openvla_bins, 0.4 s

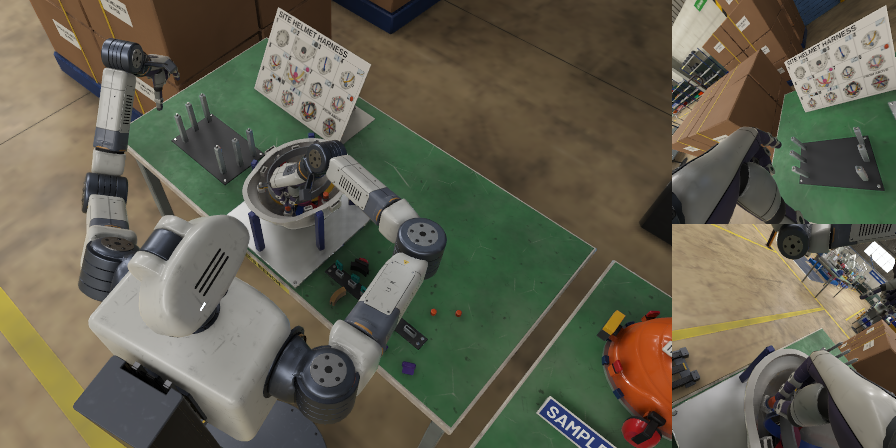R -125 -56 1430, 0 57 82, -96 -24 16, 0, tips 13 40 125, 17 51 125, 6 44 70, -10 41 62, -21 40 56. L -446 -354 1475, 0 56 83, -23 81 -55, 71, tips 15 11 123, 16 -105 124, 6 -43 74, -10 -40 66, -22 -39 59. Base. Camera 2113, 0 -56 -83

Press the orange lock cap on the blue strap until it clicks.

129 127 126 128 128 128 31 128 117 128 126 141 128 128 128 131 128 128 129 127 128 129 161 166 117 128 137 142 105 128 116 129 128 142 129 128 128 128 128 128 128 128 128 128 128 128 128
